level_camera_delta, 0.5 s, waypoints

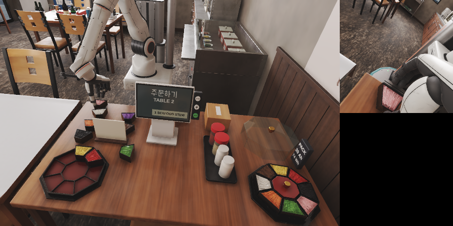R -392 660 993, -1 100 0, 8 0 100, 70, tips 22 20 177, 34 111 178, 9 112 178, -14 57 93, -31 55 85. Base. Camera 719, 3 60 80, 100 -5 0

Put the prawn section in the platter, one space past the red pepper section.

R501522500500501500501t500500500i500500500m500500500r500500499l501500499
